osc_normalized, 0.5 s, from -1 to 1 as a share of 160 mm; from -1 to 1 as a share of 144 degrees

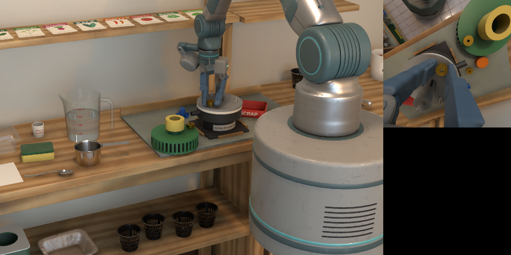R 610 174 118, 0 0 -100, 41 91 0, 23. Base. Camera -1252 515 867, 90 -14 -41, -15 -99 2

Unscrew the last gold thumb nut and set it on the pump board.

[-0.021, 0.006, 0.005, 0.001, -0.001, 0.111, 0.60, 0.000, 0.000, 0.000]
